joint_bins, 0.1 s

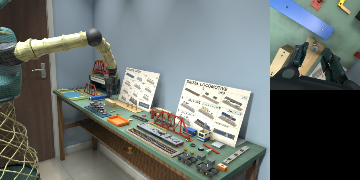R joints 113 47 39 90 109 58 120, 798 -403 64, 0 0 -100, 100 1 0, 50. Torso joints 673. Base. Camera -560 -1681 529, 78 59 -22, 61 -79 3

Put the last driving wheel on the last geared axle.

127 128 128 127 128 127 128 115 128 128 128 128
